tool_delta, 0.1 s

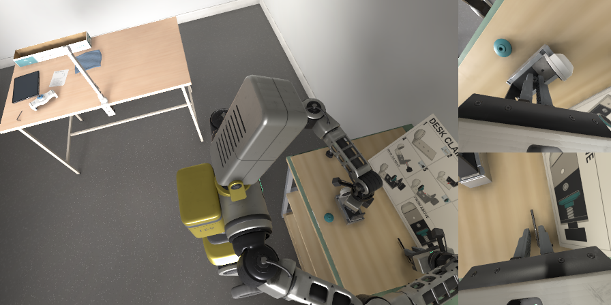R 502 1044 188, -10 91 41, 97 0 24, 17. L 341 1045 358, 0 100 0, 67 0 74, 9. Base. Camera 1106, -10 86 51, 99 11 0

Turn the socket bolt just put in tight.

R500500500500500500500 L500501500500500469515 B500500500
